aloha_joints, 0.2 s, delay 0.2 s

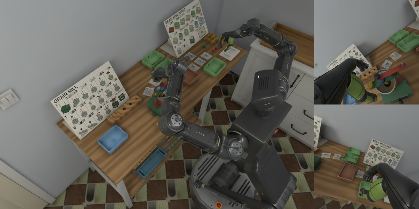R joints 123 73 -83 110 -87 88 -126, 436 -310 318, 3 26 -97, 98 -17 -1, 26, tips 15 26 124, 24 67 125, 6 67 125, -10 40 66, -22 39 60. L joints 124 32 -101 93 83 -80 66, 550 125 286, 4 3 -100, -100 -8 -4, 80, tips 15 1 124, 24 -94 126, 6 -95 125, -10 -40 66, -22 -39 60. Torso joints 340. Base. Camera -39 780 1287, 41 -42 -81, -73 -68 -1
[2.169, 0.559, -1.768, 1.627, 1.448, -1.396, 1.145, 0.83, 0.015, 0.001, 0.124, 0.024, -0.094, 0.126, 0.006, -0.095, 0.125, -0.010, -0.040, 0.066, -0.022, -0.039, 0.060, 2.139, 1.267, -1.451, 1.921, -1.514, 1.537, -2.193, 0.27, 0.015, 0.026, 0.124, 0.024, 0.067, 0.125, 0.006, 0.067, 0.125, -0.010, 0.040, 0.066, -0.022, 0.039, 0.060, 0.340, 0.000, 0.000, 0.000]

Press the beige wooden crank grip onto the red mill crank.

[2.207, 0.819, -1.741, 1.830, 1.491, -1.420, 1.042, 0.54, 0.015, -0.013, 0.124, 0.024, -0.078, 0.126, 0.006, -0.082, 0.126, -0.010, -0.040, 0.066, -0.021, -0.039, 0.060, 2.138, 1.268, -1.452, 1.919, -1.515, 1.536, -2.195, 0.27, 0.015, 0.026, 0.124, 0.024, 0.067, 0.125, 0.007, 0.067, 0.125, -0.010, 0.040, 0.066, -0.021, 0.039, 0.060, 0.340, 0.000, 0.000, 0.000]
